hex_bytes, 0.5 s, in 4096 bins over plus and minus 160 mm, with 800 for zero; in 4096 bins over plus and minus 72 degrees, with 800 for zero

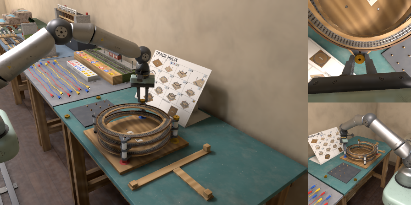R -40 578 1187, 1 100 0, -100 1 1, 25. Base. Camera 691, 1 45 89, 100 -3 0

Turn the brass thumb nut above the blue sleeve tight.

7FF8058007FC80680493B800800800
